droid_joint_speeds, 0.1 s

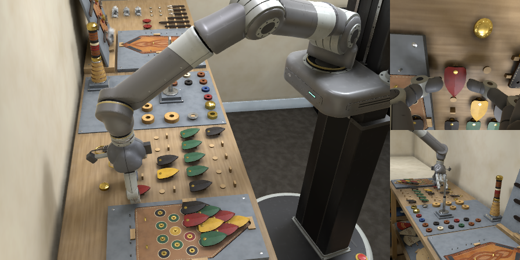R joints -24 64 -30 73 14 69 72, 696 81 26, -11 0 -99, -22 -98 3, 40, tips 0 -33 158, 30 125 157, 0 31 160, -30 122 159. Torso joints 829. Base. Camera 864 953 861, -30 -75 -59, -93 36 2

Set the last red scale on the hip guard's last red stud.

[0.01, 0.04, 0.01, -0.02, 0.02, -0.02, 0.01, 0.73, 0.000, 0.000, 0.000, 0.000, 0.000, 0.000, 0.000, 0.000, 0.000, 0.000, 0.000, 0.000, 0.000, 0.000, 0.000, 0.00]
